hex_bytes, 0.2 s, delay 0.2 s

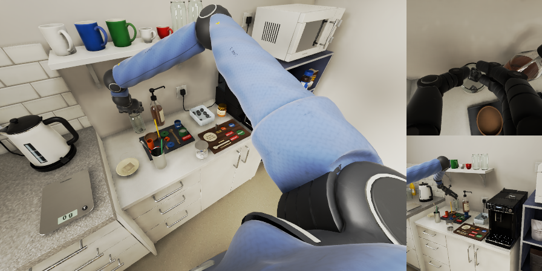R -429 564 811, -24 71 67, 94 0 33, 13, tips 0 -19 176, 15 12 176, -15 20 179. Base. Head -34 44. Camera 743, 0 69 72, 100 0 0

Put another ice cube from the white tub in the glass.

800800800800800800E748007BF80D80081C7FF80085080F800800800800800
